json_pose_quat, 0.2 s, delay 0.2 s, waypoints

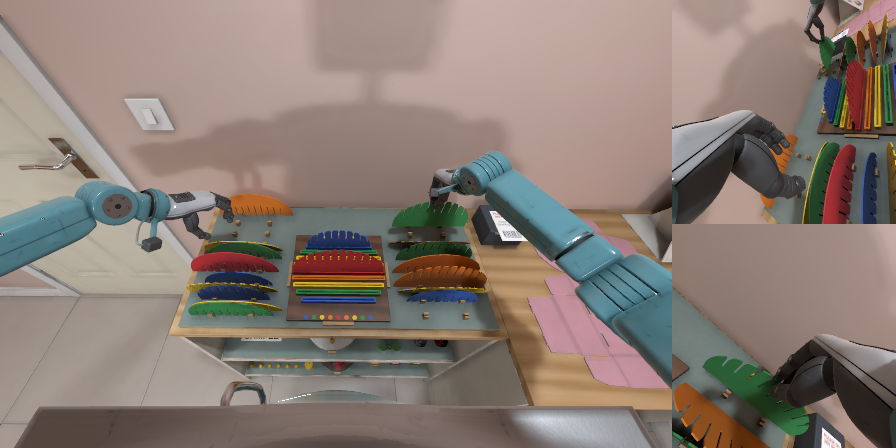R 600 -273 181, 0 -1 -100, 100 -1 0, 0, tips 15 39 124, 21 51 125, 4 52 125. L 492 283 215, 10 -9 -99, -75 65 -13, 47, tips 15 -16 124, 21 -78 125, 4 -78 125. Base. Head 0 52. Camera 100 0 726, 61 0 -79, 0 -100 0
{"right": {"position": [0.600, -0.273, 0.181], "rotation": [0.002, 0.710, 0.704, -0.002], "gripper": 0.000, "thumb": [0.015, 0.039, 0.124], "index": [0.021, 0.051, 0.125], "middle": [0.004, 0.052, 0.125]}, "left": {"position": [0.492, 0.283, 0.215], "rotation": [0.027, -0.415, 0.907, -0.061], "gripper": 0.047, "thumb": [0.015, -0.016, 0.124], "index": [0.021, -0.078, 0.125], "middle": [0.004, -0.078, 0.125]}, "base": [0.000, 0.000, 0.000], "head": [-0.001, 0.908]}

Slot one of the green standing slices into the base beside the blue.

{"right": {"position": [0.581, -0.199, 0.236], "rotation": [0.001, 0.710, 0.705, 0.005], "gripper": 0.001, "thumb": [0.016, 0.048, 0.121], "index": [0.021, 0.046, 0.123], "middle": [0.005, 0.049, 0.124]}, "left": {"rotation": [0.031, -0.415, 0.907, -0.063], "thumb": [0.015, -0.017, 0.125], "index": [0.021, -0.078, 0.126]}, "head": [-0.003, 0.907]}
